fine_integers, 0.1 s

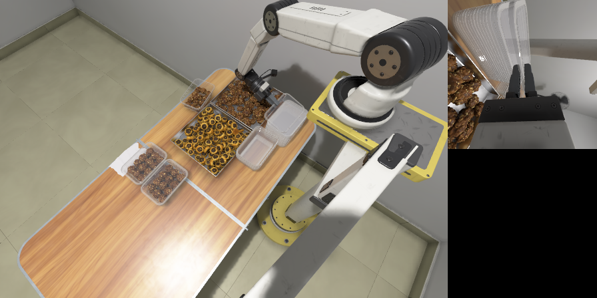R 346 -159 123, -93 3 -36, -36 1 93, 7. Camera 149 431 875, 28 -35 -90, -78 -63 0
34585,-15857,12330,14494,-15021,-10319,709

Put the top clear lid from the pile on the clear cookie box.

34579,-15924,12944,14514,-15058,-10292,0
